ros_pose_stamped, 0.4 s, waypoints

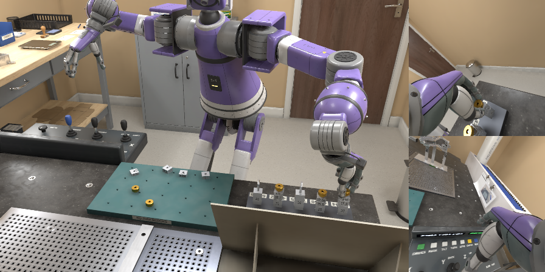R 350 -333 272, 0 0 -100, 95 -30 0, 96, tips 15 -12 123, 21 106 124, 4 106 125, -13 107 122. L 372 564 100, -1 0 -100, 95 -32 -1, 18, tips 15 -29 125, 24 -62 125, 6 -62 125, -10 -41 66. Camera 1225 640 695, -76 -44 -48, -50 87 -1
right_pose: {position: {x: 0.3504, y: -0.3326, z: 0.2723}, orientation: {x: 0.805, y: 0.593, z: 0.002, w: 0.001}}
right_gripper: {position: 0.0960}
right_thumb: {thumb_x: 0.0150, thumb_y: -0.0120, thumb_z: 0.1231}
right_index: {index_x: 0.0211, index_y: 0.1056, index_z: 0.1242}
right_middle: {middle_x: 0.0040, middle_y: 0.1063, middle_z: 0.1253}
right_ring: {ring_x: -0.0125, ring_y: 0.1067, ring_z: 0.1216}
left_pose: {position: {x: 0.3725, y: 0.5640, z: 0.0999}, orientation: {x: -0.813, y: -0.583, z: 0.002, w: 0.004}}
left_gripper: {position: 0.0175}
left_thumb: {thumb_x: 0.0150, thumb_y: -0.0293, thumb_z: 0.1248}
left_index: {index_x: 0.0235, index_y: -0.0617, index_z: 0.1254}
left_middle: {middle_x: 0.0065, middle_y: -0.0619, middle_z: 0.1252}
left_ring: {ring_x: -0.0098, ring_y: -0.0406, ring_z: 0.0657}

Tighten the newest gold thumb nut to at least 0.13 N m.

right_pose: {position: {x: 0.3504, y: -0.3324, z: 0.2723}, orientation: {x: 0.805, y: 0.593, z: 0.002, w: 0.001}}
left_pose: {position: {x: 0.3731, y: 0.5644, z: 0.0989}, orientation: {x: -0.959, y: -0.284, z: 0.001, w: 0.002}}
left_gripper: {position: 0.0000}
left_thumb: {thumb_x: 0.0159, thumb_y: -0.0454, thumb_z: 0.1204}
left_index: {index_x: 0.0226, index_y: -0.0560, index_z: 0.1230}
left_middle: {middle_x: 0.0055, middle_y: -0.0568, middle_z: 0.1228}
left_ring: {ring_x: -0.0098, ring_y: -0.0406, ring_z: 0.0627}
